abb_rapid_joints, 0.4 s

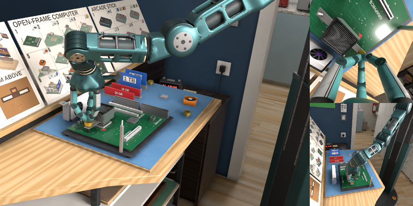R joints -10 48 43 -38 -105 -74, 599 22 89, 0 0 -100, 21 98 0, 0, tips 0 -7 152, 6 3 153, -6 3 153. Torso joints 750. Base. Camera 479 946 563, -8 -91 -41, -100 5 7
MoveAbsJ [-9.6,48.4,43.0,-38.1,-104.8,-74.1], vmax, fine, tool0;
g_MoveTo 0.0;
Set_thumb [0.0,-6.6,152.4];
Set_index [5.7,3.3,152.7];
Set_middle [-5.8,3.3,152.5];
Set_torso [750.3];
Set_base [0.0,0.0,0.0];

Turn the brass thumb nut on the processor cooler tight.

MoveAbsJ [-9.7,46.2,47.6,-39.2,-103.3,-79.9], vmax, fine, tool0;
g_MoveTo 13.9;
Set_thumb [0.0,10.2,142.6];
Set_index [-16.1,-8.6,137.7];
Set_middle [15.3,-9.1,137.4];
Set_base [-0.1,0.0,0.0];
